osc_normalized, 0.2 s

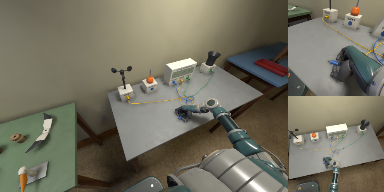R 367 -415 -4, -13 50 -85, 97 25 0, 11, tips 18 28 106, 18 65 107, 6 44 74, -10 40 66, -22 39 60. Base. Head -24 48. Camera 123 -37 647, 61 -27 -74, -41 -91 0

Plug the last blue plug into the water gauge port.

[0.000, 0.000, 0.000, 0.000, 0.000, 0.000, 0.88, 0.004, 0.023, 0.003, 0.001, -0.028, 0.004, 0.000, 0.000, 0.000, 0.000, 0.000, 0.000, 0.000, 0.000, 0.000, 0.000, 0.000, 0.000, 0.000, 0.000]
